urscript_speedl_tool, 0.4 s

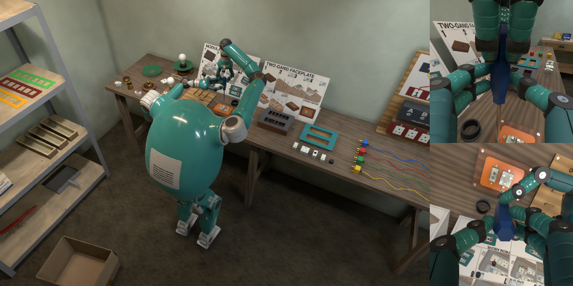R 58 1105 1555, 0 100 1, -99 0 11, 15, tips 0 -16 145, 12 17 146, -12 17 146. L 46 1145 1555, 99 -1 -12, -12 1 -99, 20, tips 0 17 145, 12 -20 146, -12 -20 146. Base. Camera 2171, 0 73 68, 100 0 0

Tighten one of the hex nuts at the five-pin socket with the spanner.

speedl(in_tool([0.000, 0.000, 0.000, 0.00, 0.00, 0.00]), a=5) # right
rq_move(254) # right
set_thumb([0.000, 0.000, 0.000]) # right
set_index([0.000, 0.000, 0.000]) # right
set_middle([0.000, 0.000, 0.000]) # right
speedl(in_tool([0.000, 0.000, 0.000, 0.00, 0.00, 0.00]), a=5) # left
rq_move(162) # left
set_thumb([0.000, 0.043, 0.001]) # left
set_index([0.000, -0.034, 0.000]) # left
set_middle([0.000, -0.034, 0.001]) # left
set_base([0.000, 0.000, 0.000])
